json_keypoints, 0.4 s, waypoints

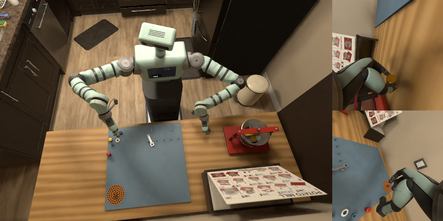R 508 -294 286, 3 -14 -99, 91 42 -3, 28, tips 13 12 90, 13 67 92, 5 36 62. L 479 285 27, 9 50 -86, -98 19 1, 11, tips 13 -22 104, 13 -55 105, 5 -36 55. Base. Camera 847 -36 1207, -43 3 -90, 10 99 -1
{"right": {"points": [504.7, -277.3, 405.1, 486.5, -304.0, 287.1, 529.6, -284.0, 285.5], "thumb": [12.8, 11.6, 90.3], "index": [13.0, 67.1, 91.6], "middle": [5.4, 36.4, 62.1]}, "left": {"points": [467.9, 225.2, 130.6, 463.4, 288.4, 27.5, 494.2, 282.5, 27.3], "thumb": [13.2, -22.0, 103.9], "index": [12.7, -55.5, 105.1], "middle": [5.4, -36.3, 55.4]}, "base": [0.0, 0.0, 0.000]}

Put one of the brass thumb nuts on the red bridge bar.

{"right": {"points": [504.7, -277.2, 405.2, 486.4, -304.0, 287.2, 529.8, -283.9, 285.6], "thumb": [12.4, 11.1, 90.5], "index": [12.7, 67.1, 91.6], "middle": [5.5, 36.6, 61.8]}, "left": {"points": [473.3, 258.6, 146.0, 468.7, 288.6, 29.5, 488.3, 284.8, 29.4], "thumb": [13.9, -31.5, 101.5], "index": [14.3, -45.7, 102.5], "middle": [5.4, -36.9, 53.4]}}
